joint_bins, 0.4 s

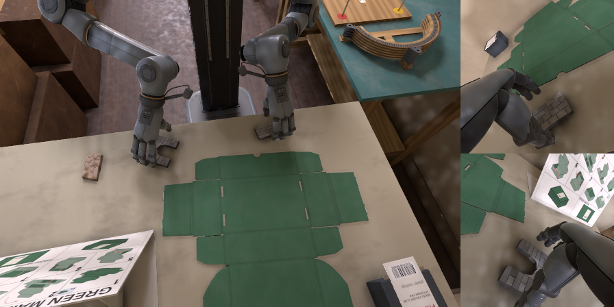R joints 8 59 -44 123 8 -80 90, 481 -270 834, 0 -1 -100, 86 -52 0, 96, tips 17 -16 120, 29 109 122, 6 111 123, -18 111 119. L joints 2 15 -42 116 -15 -84 51, 475 80 839, -1 0 -100, -99 -12 1, 71, tips 17 -3 123, 28 -91 125, 6 -91 125, -17 -91 121. Torso joints 677. Base. Camera 899 -140 1520, -45 9 -89, 19 98 1

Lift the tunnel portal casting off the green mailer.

127 120 121 114 119 138 130 245 128 138 130 128 121 130 128 124 129 128 128 128 125 129 127 117 126 140 132 190 128 128 128 128 128 128 128 128 128 128 128 128 128 128 128 128
